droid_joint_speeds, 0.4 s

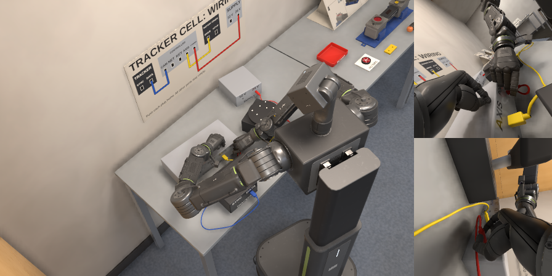R joints 75 12 -123 96 -15 -19 54, 419 137 38, 51 29 -81, -26 95 18, 0, tips 19 31 90, 15 50 92, 5 38 53, -8 36 47, -18 35 43. L joints 27 68 -58 106 135 -23 -83, 444 191 90, 23 -41 -88, -42 77 -47, 0, tips 8 -41 102, 18 -34 102, 5 -37 57, -9 -35 51, -18 -34 46. Torso joints 831. Base. Camera -614 643 1663, 57 -21 -79, -47 -88 -11

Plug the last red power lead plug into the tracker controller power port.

[0.00, 0.01, 0.01, -0.03, -0.01, 0.03, 0.00, 1.00, 0.000, 0.000, 0.000, 0.000, 0.000, 0.000, 0.000, 0.000, 0.000, 0.000, 0.000, 0.000, 0.000, 0.000, 0.000, 0.00, 0.00, 0.00, 0.00, 0.00, 0.00, 0.00, 1.00, 0.000, 0.000, 0.000, 0.000, 0.000, 0.000, 0.000, 0.000, 0.000, 0.000, 0.000, 0.000, 0.000, 0.000, 0.000, 0.000, 0.000, 0.000, 0.000]
